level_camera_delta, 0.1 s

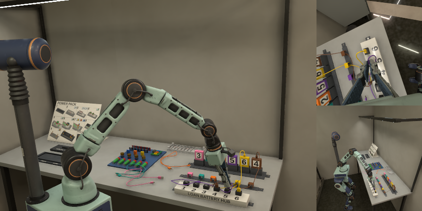R 265 708 1266, 30 95 7, -48 21 -85, 6. Base. Camera 1644, -2 26 97, 100 6 0

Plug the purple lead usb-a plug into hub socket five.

R499502499500500501494 B500500500
